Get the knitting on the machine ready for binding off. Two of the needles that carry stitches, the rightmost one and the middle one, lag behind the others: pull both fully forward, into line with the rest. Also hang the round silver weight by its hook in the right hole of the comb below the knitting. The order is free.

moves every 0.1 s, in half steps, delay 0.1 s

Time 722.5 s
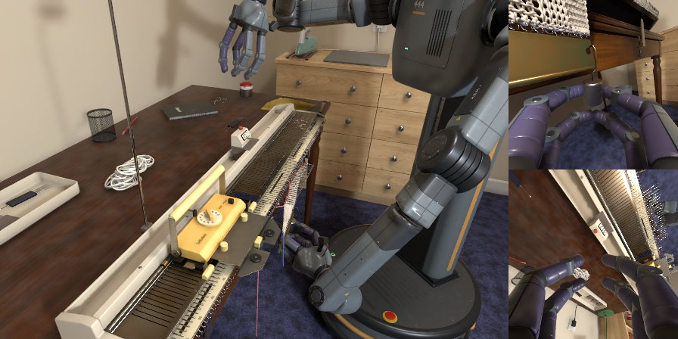C529 R489562498473594481559501419030t522475676i522524676m478524676r478476676e534538608 L529678468455491589586523546024t522521675i522477675m478494670r478506670e604587413

L499502499500500497500
L501502501499500493500
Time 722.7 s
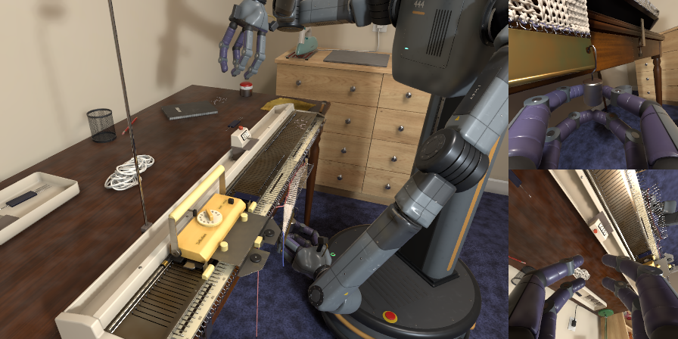C529 R489562498473594481559501419030t522475676i522524676m478524676r478476676e534538608 L529678468455491589586523546024t522521675i522477675m478494670r478506670e604588414

L500502500496500490500
L501504499494500489500
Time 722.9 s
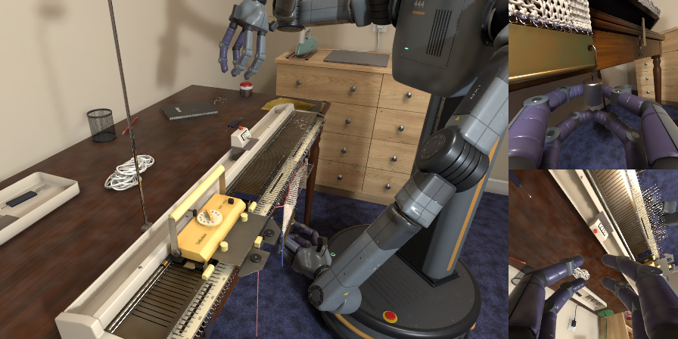C529 R489562498473594481559501419030t522475676i522524676m478524676r478476676e534538608 L529679468455493589586521546024t522521675i522477675m478494670r478506670e604587413

L506504497494500486500
L510504496494500486500
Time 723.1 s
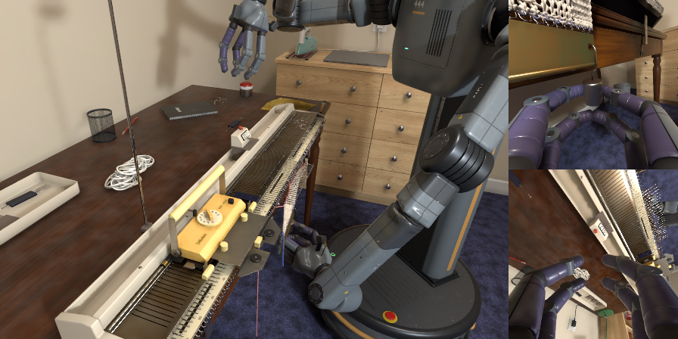C529 R489562498473594481559501419030t522475676i522524676m478524676r478476676e534538608 L529679468455496589587518545024t522521675i522477675m478494670r478506670e604585410

L511506494494500486500
L510506493496500487500
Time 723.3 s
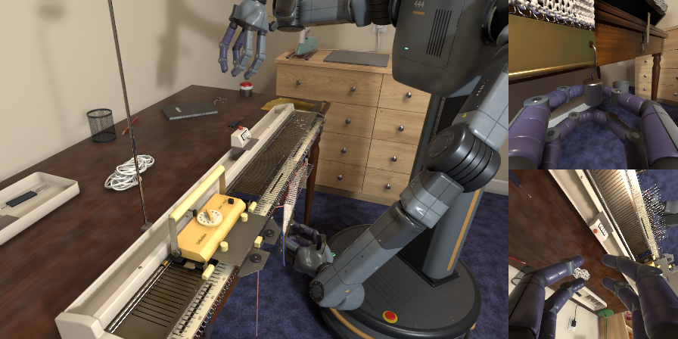C529 R489562498473594481559501419030t522475676i522524676m478524676r478476676e534538608 L530680467454501589588514545024t522521675i522477675m478494670r478506670e604582406

L508506494494500489500
L510506493494500489500
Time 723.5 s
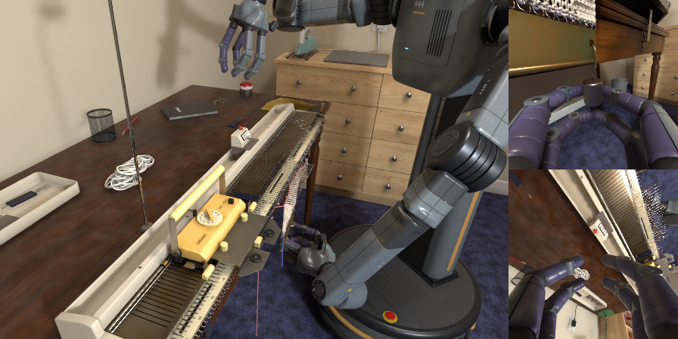C529 R489562498473594481559501419030t522475676i522524676m478524676r478476676e534538608 L531681467454504589588511545024t522521675i522477675m478494670r478506670e604580403

L508506494497502492500
L504506496497502494500
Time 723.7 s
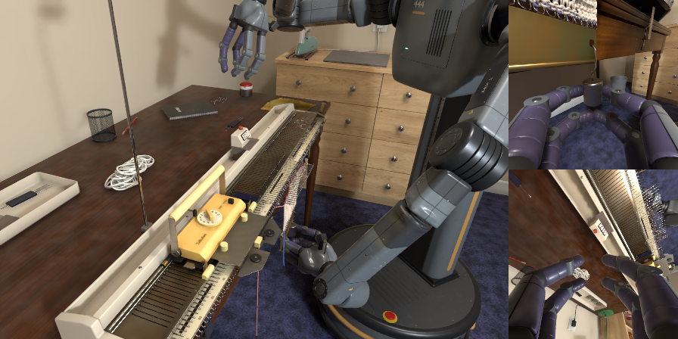C529 R489562498473594481559501419030t522475676i522524676m478524676r478476676e534538608 L532682466454508589589508545024t522521675i522477675m478494670r478506670e604578401

hold
L501502499
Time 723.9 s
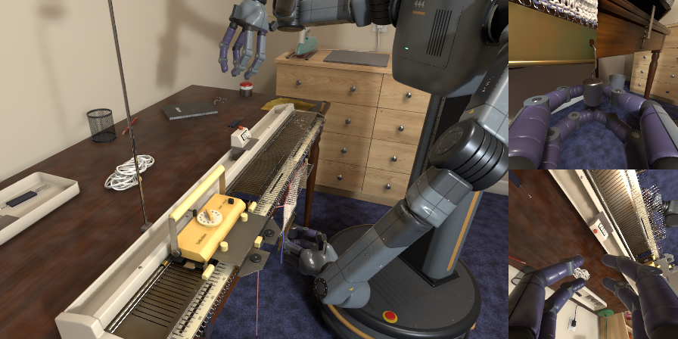C529 R489562498473594481559501419030t522475676i522524676m478524676r478476676e534538608 L532682465455510589589506545024t522521675i522477675m478494670r478506670e604578400

hold
hold
